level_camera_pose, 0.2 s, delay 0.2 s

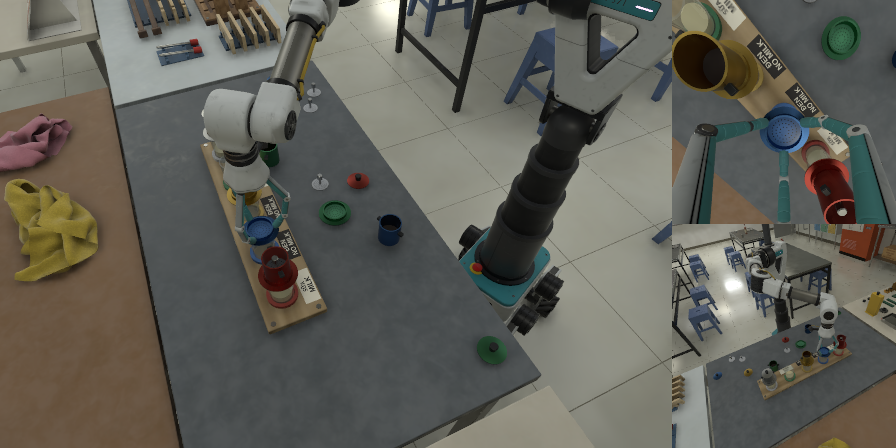R -175 749 589, 0 100 0, 69 0 -73, 54, tips 0 -33 199, 29 17 199, -29 17 199. Base. Camera 860, -1 78 62, 100 2 0
R456687397500600500569500427054t500500500i500500500m500500500 B500500500

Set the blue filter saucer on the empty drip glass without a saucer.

R456688397500600500569500427053i501500501m499500501
